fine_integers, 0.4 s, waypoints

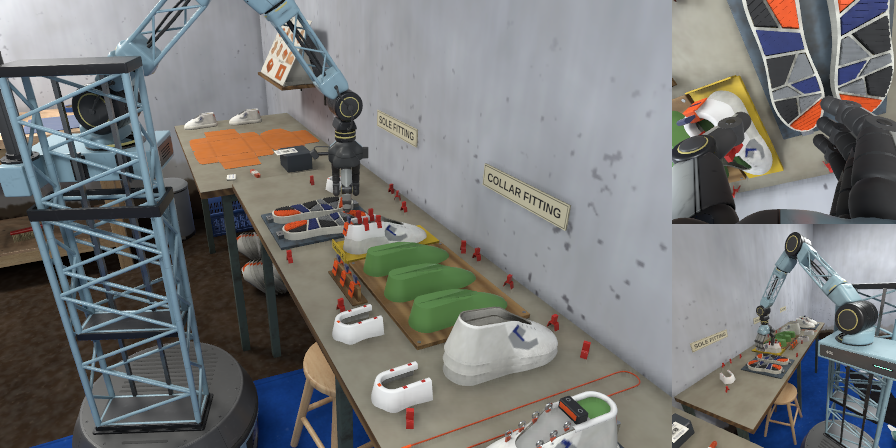R 72 -640 117, 1 0 -100, 100 -2 1, 91, tips 0 -58 176, 30 56 178, 0 56 178, -30 56 178. Base. Camera -1347 -595 717, 90 -1 -44, -2 -100 -3
7210,-63989,11725,22419,21977,95,9086,0,-5772,17601,3034,5606,17789,0,5644,17839,-3034,5642,17849,0,0,0

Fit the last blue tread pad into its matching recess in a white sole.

7232,-62990,17725,22416,21988,123,11972,0,-7213,17605,3034,6991,17793,0,6979,17846,-3034,7004,17851,2,-1,2
